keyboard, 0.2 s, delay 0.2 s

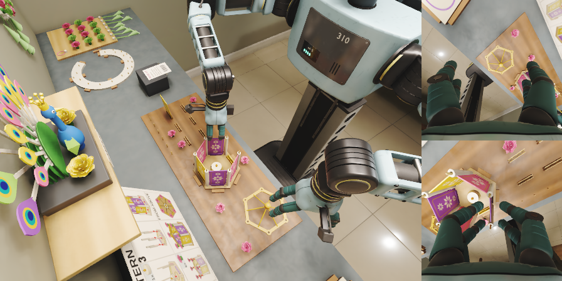R 12 631 458, -2 100 -3, -3 3 100, 25, tips 19 -21 131, 19 20 131, -19 20 131, -19 -20 131. L 211 540 167, -1 100 0, -98 -1 18, 112, tips 19 66 131, 19 -66 131, -19 -66 131, -19 66 131. Base. Camera 789, 0 83 56, 100 0 0

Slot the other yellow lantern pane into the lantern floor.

R> a26 f4 w25 e8 z2
